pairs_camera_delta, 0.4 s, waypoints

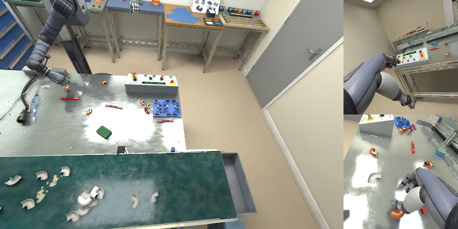R -847 -264 1166, 2 26 96, 91 39 -13, 19, tips 15 23 124, 15 70 126, 6 44 74, -10 40 66, -22 39 60. L -398 -1037 1455, -15 92 35, -50 -38 78, 96, tips 15 12 123, 21 -106 124, 4 -106 125, -13 -107 122, -28 -104 102. Base. Camera 1011, 13 -55 -83

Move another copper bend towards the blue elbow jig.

R: position x=+2 y=+0 z=+0 grip=-1 thumb thumb_x=+0 thumb_y=+0 thumb_z=+0 index index_x=+0 index_y=+0 index_z=+0 middle middle_x=+0 middle_y=-1 middle_z=+0 ring ring_x=+0 ring_y=+0 ring_z=-1 little little_x=+0 little_y=+0 little_z=+0 | L: position x=+2 y=+1 z=+1 rotation rx=+0.0 ry=-0.1 rz=+0.1 index index_x=+0 index_y=+0 index_z=+0 middle middle_x=+0 middle_y=+0 middle_z=+0 | base forward=-43 left=+0 turn_left=+0.6
